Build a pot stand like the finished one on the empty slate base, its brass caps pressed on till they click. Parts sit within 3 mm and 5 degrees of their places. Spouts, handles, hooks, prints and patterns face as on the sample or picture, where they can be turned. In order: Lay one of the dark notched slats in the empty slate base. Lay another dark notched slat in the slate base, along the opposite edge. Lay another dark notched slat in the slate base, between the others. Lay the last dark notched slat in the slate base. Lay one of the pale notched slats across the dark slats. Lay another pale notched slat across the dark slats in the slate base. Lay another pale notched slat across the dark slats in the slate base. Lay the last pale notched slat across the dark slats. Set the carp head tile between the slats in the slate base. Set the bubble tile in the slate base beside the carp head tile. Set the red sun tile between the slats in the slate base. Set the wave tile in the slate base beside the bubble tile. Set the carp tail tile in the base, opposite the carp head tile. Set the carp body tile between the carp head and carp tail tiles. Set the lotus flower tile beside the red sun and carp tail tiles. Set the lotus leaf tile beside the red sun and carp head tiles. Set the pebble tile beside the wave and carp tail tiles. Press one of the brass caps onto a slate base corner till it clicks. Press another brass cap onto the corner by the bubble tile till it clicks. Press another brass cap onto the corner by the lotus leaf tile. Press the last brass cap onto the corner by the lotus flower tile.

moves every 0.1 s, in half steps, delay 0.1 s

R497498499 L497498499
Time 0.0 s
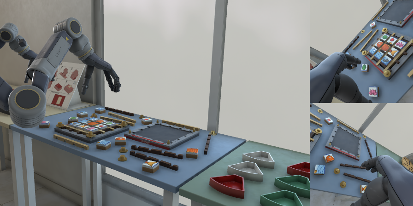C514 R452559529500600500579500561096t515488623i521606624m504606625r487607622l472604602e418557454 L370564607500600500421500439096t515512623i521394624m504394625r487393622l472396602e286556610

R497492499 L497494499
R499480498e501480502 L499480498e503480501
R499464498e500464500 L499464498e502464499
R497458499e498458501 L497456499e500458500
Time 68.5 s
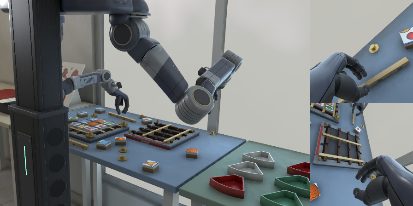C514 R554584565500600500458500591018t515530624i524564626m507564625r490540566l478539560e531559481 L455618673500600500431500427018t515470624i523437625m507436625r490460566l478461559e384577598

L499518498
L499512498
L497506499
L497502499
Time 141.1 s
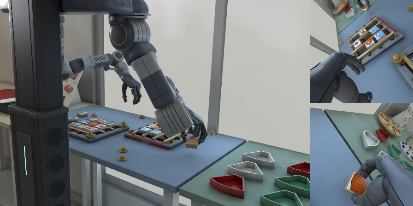C514 R538608550500600500598500483040t515519624i524575625m507575625r490540560l479540554e516568476 L469596651500600500419500558049t516486624i524421625m507421626r490460566l478461560e387554627

R464478566500466500500
R461490576500450500500
R460498574500440500500t500509499r499501498l500501499
R464500566502434499500
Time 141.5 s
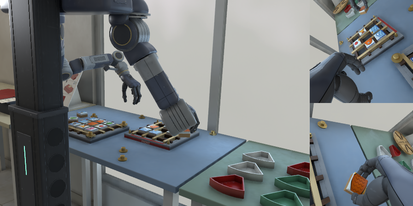C514 R531604565500600499599500513040t515519624i524575625m507575625r490541557l479541552e520570485 L469596651500600500419500558049t516486624i524421625m507421626r490460566l478461560e387554627

R467498558502430499500e547466505
R469500553501428502500e552458501
R474500549501426502500
R476500544503426501500
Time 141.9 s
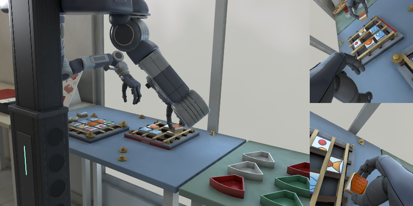C514 R524604578500600499578501562041t515519625i524574625m507574625r490542556l478542551e529563488 L469596651500600500419500558049t516486624i524421625m507421626r490460566l478461560e387554627

R478498541503426501500
R479498539504426500500e552436507
R480500536506428500500e555426513
R480500531506428500500e555416526
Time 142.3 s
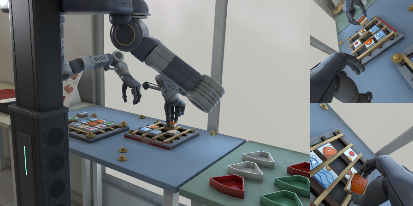C514 R518604589500600501526499597041t515519625i524574625m507574625r490542556l478542551e543547490 L469596651500600500419500558049t516486624i524421625m507421626r490460566l478461560e387554627

R482500531509426501500e557402540
R487498527509436501500e548402550
R492498518508454499500e532416550
R494498511506466500500e522422551
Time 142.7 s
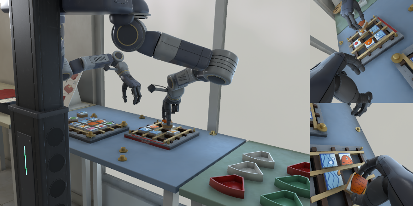C514 R515604595499600506479494597041t515519625i524574625m507574625r490542556l478542551e553528500 L469596651500600500419500558049t516486624i524421625m507421626r490460566l478461560e387554627

R493500509504470500500e516422558
R493500509506470498500e508434559
R496500512505470496500e502478532
R494500513505470496500e495538498
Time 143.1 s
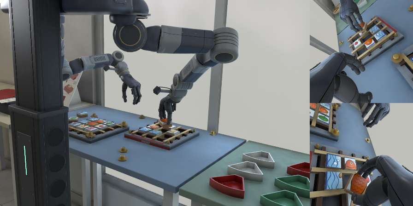C514 R514604598499600509459491591040t515519625i524574625m507574625r490542556l478542551e555516509 L469596651500600500419500558049t516486624i524421625m507421626r490460566l478461560e387554627

R489502511504468499500e489576478
R490502508504466499500e484584481
R491504510505464496500e481574495
R491508514507456495500e481558516
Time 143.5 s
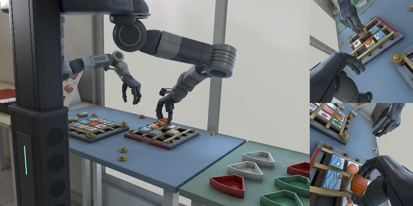C514 R512605601498599512435489575040t515519625i524574625m507574625r490542556l478542551e552532507 L469596651500600500419500558049t516486624i524421625m507421626r490460566l478461560e387554627

R489514515507456495500
R491518510505472496500
R496518501503488497500
R499508496502496499500
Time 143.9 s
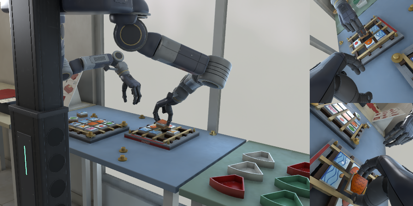C514 R511609604497599515419489558040t515519625i524574625m507574625r490542556l478542551e549539511 L469596651500600500419500558049t516486624i524421625m507421626r490460566l478461560e387554627

R499500498
hold
hold
hold
R499502498
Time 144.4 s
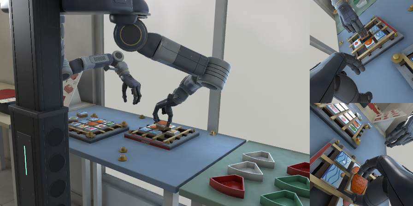C514 R511609604497599516419488558040t515519625i524574625m507574625r490542556l478542551e549539511 L469596651500600500419500558049t516486624i524421625m507421626r490460566l478461560e387554627

R500504500500498500500
R500508500
R499510498
R500510494
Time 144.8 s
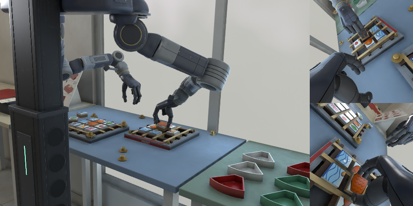C514 R511611604497599515419488557040t515519625i524574625m507574625r490542556l478542551e549540511 L469596651500600500419500558049t516486624i524421625m507421626r490460566l478461560e387554627

R501508491
R500506494494500500500
R498504501487500499500
R498506505483500496500
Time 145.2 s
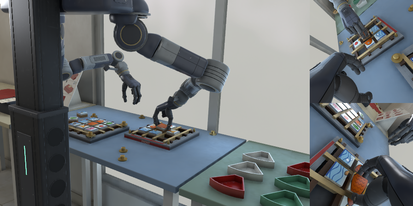C514 R511613603497599512419490558040t515519625i524575625m507575625r490542556l478542551e548541512 L469596651500600500419500558049t516486624i524421625m507421626r490460566l478461560e387554627

R498508507483500496500
R498506505487500499500e500484539
R499504503491500499500
R498502501
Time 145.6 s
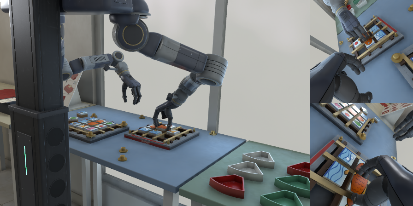C514 R511615604499600501419498558040t515519625i524574625m507574625r490542556l478542551e549537520 L469596651500600500419500558049t516486624i524421625m507421626r490460566l478461560e387554627

hold
hold
hold
Rt500505500i500498500m499498500r500501500 L490500495500502500500
R499496498t499500500i500499500m500499500r500500499 L478502494500504500500
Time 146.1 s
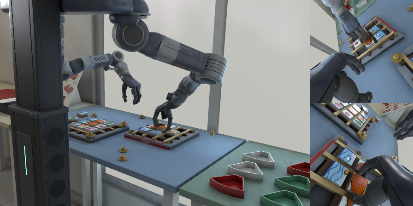C514 R511615605499600500419499558041t515519625i524575625m507575625r490542556l478542551e549537521 L468596651500600500419500559049t516486624i524421625m507421626r490460566l478461560e387554627

R499488498t500499500i500502500m500501500r500499500 L461504489500508500500
R499476498t500497500i500503500m500503500r500499500 L442504484500512500500
R499456498t500497500i500504500m500504500 L421506480500516500500
R501436497t500497500i500502500r500500501l500500501 L402510476500520500500
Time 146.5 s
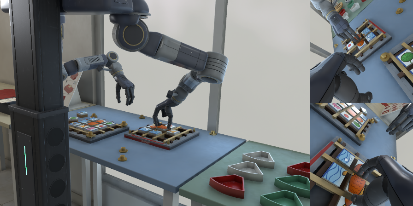C514 R511610605499600500419499558047t514516625i524578625m507578626r490541556l478542551e550534521 L456597648500600500425500566049t516486624i524421625m507421626r490460566l478461560e379558622

R514412497499502498500r500498503l501498503e518446491 L393510473500522500500e439512466
R530398495499506498500r500499506l500499503e519436484 L391510474500524500500e439508464
R553408492500512500500t501500500r500500504l501497504e517448472 L391512474500524500500e444506462
R578428491500518500500r500499503l500499505e512462465 L390512472500524500500e432486469
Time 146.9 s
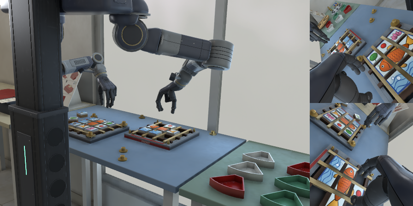C514 R516592604500600500421500561049t514514625i524578625m507579626r490540561l478540554e553524518 L435600644501600501435500576049t516486624i524421625m507421626r490460566l478461560e368560616

R599456489500524500500r500500502e507478463 L390510472499524503500e420462478
R611480488500526500500r500500502e504494466 L388510473499522503500e421448480
R617494486500526500500r500500502l501500502e500502474 L389510475498522501500e422442477
R617498486500526500500r500500502l501500501e500504483 L389512475498524501500e429436478
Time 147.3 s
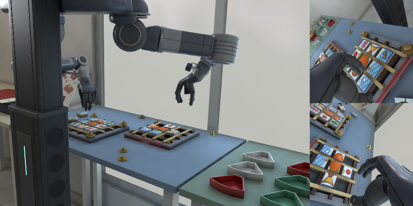C514 R538583602500600500433500574049t515514625i524578625m507579626r490540564l478539559e555519509 L410602638501600501450500586049t516486624i524421625m507421626r490460566l478461560e351554608

R618500488500526500500e499504492 L389512475501524502500e435432478
R616500489499526498500r500501501e500502500 L391510474501524502500e443430475
R604500487499524498500e500502506 L390512472498522501500e453430480
R590500488499522498500e500502511 L393514473498522501500e460428481
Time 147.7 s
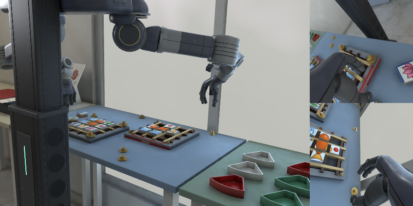C514 R565583599500600500449500586049t515514625i524578625m507579626r490540565l479539560e555520507 L386605632500600501467500594049t516486624i524421625m507421626r490460566l478461560e336539602

R564500492500516500500e499502513 L405516477500520500500e471448481
R537498496502508499500 L422518481500516500500e483478479
R514498499 L450520487500510500500e493496488
R504498499 L476520492500506500500e499502498
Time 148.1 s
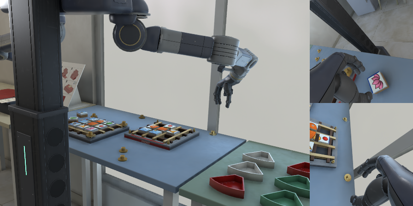C514 R577583598500600500458499591049t515514625i524578625m507579626r490540566l479539560e555520509 L366609628501600500479500598049t516486624i524421625m507421626r490460566l478461560e329529597

L492512497e503506503
hold
L500498500501500502500
L499498498
